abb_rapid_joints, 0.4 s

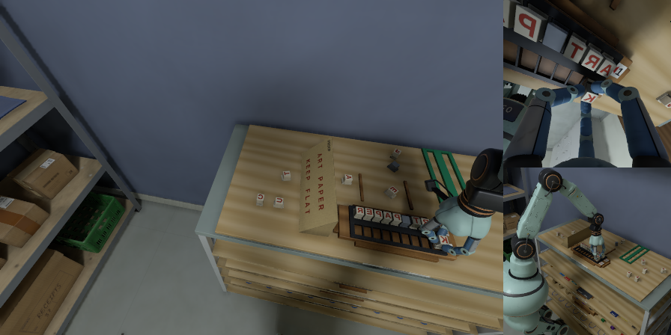R joints 22 15 117 -9 39 75, 357 -194 925, -6 -15 -99, 0 -99 15, 16, tips 0 -12 144, 16 6 146, -17 7 146. Torso joints 248. Base. Camera 47 225 1489, 61 12 -78, 20 -98 0
MoveAbsJ [22.1,15.5,117.1,-9.0,39.2,75.2], vmax, fine, tool0;
g_MoveTo 16.2;
Set_thumb [0.0,-12.5,143.8];
Set_index [15.9,6.4,145.5];
Set_middle [-17.2,7.5,146.2];
Set_torso [247.9];
Set_base [0.0,0.0,0.0];

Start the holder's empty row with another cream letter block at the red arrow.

MoveAbsJ [20.9,18.2,114.7,-11.6,42.8,77.7], vmax, fine, tool0;
g_MoveTo 0.9;
Set_thumb [0.0,-11.7,143.7];
Set_index [3.9,5.4,140.5];
Set_middle [-4.0,4.8,140.8];
